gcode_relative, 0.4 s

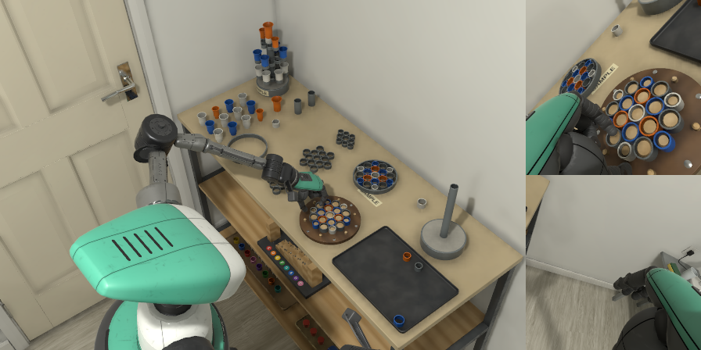R 454 -229 262, 0 0 -100, 100 0 0, 96, tips 15 -12 123, 21 106 124, 4 106 125, -13 107 122, -28 104 102. L 471 459 47, 4 0 -100, -99 -11 -4, 23, tips 15 -21 124, 15 -73 126, 7 -44 67, -10 -42 59, -22 -41 54. Base. Camera 154 -680 1395, 11 69 -71, 97 -23 -8

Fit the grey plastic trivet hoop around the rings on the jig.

T2 G91 G1 X-5.2 Y12.7 Z19.0 A0.0 B0.0 C0.0 S25.3
T2 M100 (index) 0.1 4.2 0.2
T2 M100 (middle) 0.0 0.1 2.8
T2 M100 (ring) 0.1 1.8 3.7
T2 M100 (little) 0.7 1.1 3.1
